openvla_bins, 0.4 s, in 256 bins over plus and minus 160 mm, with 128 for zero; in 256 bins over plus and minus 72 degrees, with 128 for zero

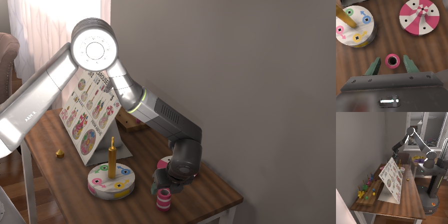R -9 244 1064, -26 54 80, 93 -7 35, 65. Base. Camera 1570, 10 -89 -45

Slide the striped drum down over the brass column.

126 145 137 128 128 128 151 128 128 128
